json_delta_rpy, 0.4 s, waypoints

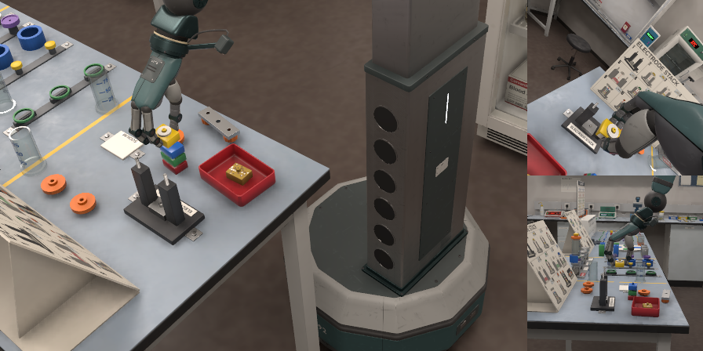R 8 590 1014, 0 0 -100, -6 100 0, 25, tips 15 27 124, 21 67 126, 4 68 125. Base. Camera -862 1088 1826, 56 -45 -69, -70 -71 -10

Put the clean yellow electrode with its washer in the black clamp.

{"arm": {"position": {"x": -16.0, "y": 48.6, "z": -11.9}, "rotation": {"roll": -0.2, "pitch": 0.1, "yaw": 0.8}, "grip": 0.11, "thumb": {"thumb_x": 1.1, "thumb_y": 13.9, "thumb_z": -3.7}, "index": {"index_x": -1.0, "index_y": -9.4, "index_z": -3.3}, "middle": {"middle_x": 0.2, "middle_y": -4.6, "middle_z": -1.8}}, "base": {"forward": -0.1, "left": 0.0, "turn_left": 0.0}}
